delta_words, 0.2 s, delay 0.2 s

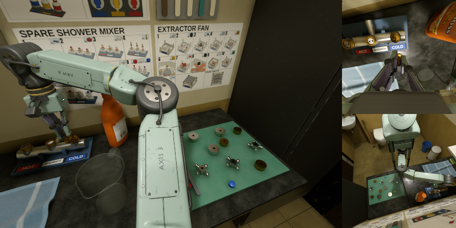R -372 342 393, 1 100 -1, 99 -1 15, 6. Base. Head -13 34. Camera 489, 0 57 83, 100 0 0

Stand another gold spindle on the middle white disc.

R left 80 down 10 away 21 ccw 3 tipleft 1 close 6 E501500
